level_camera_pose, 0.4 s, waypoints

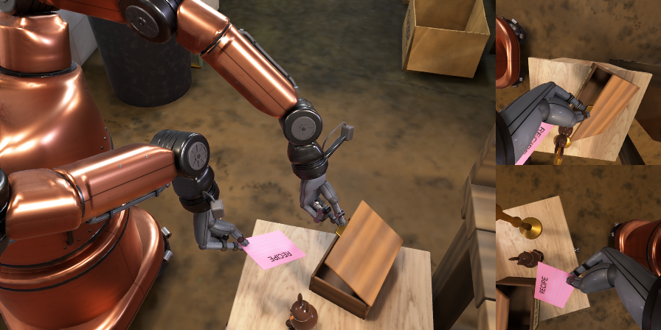R -16 681 446, 79 61 2, -59 76 -27, 0, tips 13 32 104, 14 42 105, 5 38 53, -9 36 47. L 171 704 513, 61 47 -64, 38 -88 -28, 0, tips 13 -33 104, 14 -45 105, 5 -38 53, -9 -35 47. Camera 1394, 0 73 68, 100 0 0
R496670361579561502441576473000t500500500i500500500m500500500r500500500 L543676378561547436538412472000t500500500i500500500m500500500r500500500

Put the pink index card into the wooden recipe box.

R506675367581556514446582484000t502509497i500498498r500499500 Lt501489496i501510496
